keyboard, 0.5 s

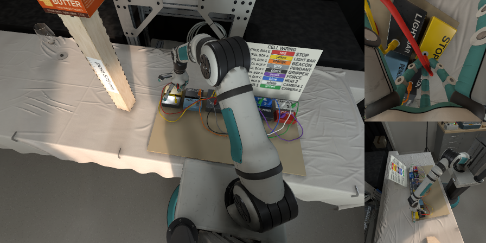R -23 775 637, -6 100 5, 62 0 79, 85, tips 0 -118 127, 112 -37 129, 12 8 149, -11 15 147, -8 -7 147. Base. Camera 869, 0 88 47, 100 0 0

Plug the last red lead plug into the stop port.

> a1 f5 k4 l1 x15
